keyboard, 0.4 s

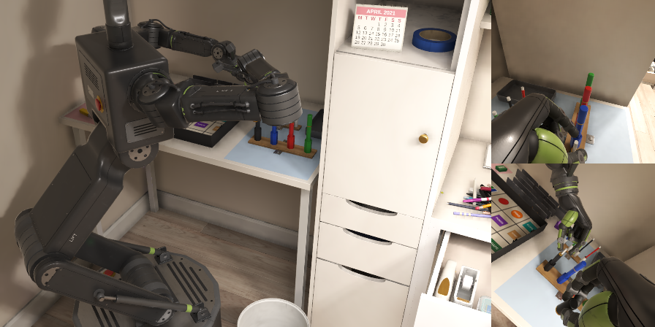R 28 807 1517, -1 100 0, 27 0 96, 7, tips 15 36 123, 24 57 125, 6 57 124, -10 43 56, -22 42 51. L 39 870 1675, 5 74 -68, -100 0 -8, 8, tips 15 -30 124, 15 -63 125, 6 -44 75, -10 -40 66, -22 -39 59. Base. Camera 1006, 0 55 84, 100 0 0

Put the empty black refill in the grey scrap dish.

R> x7 L> f3
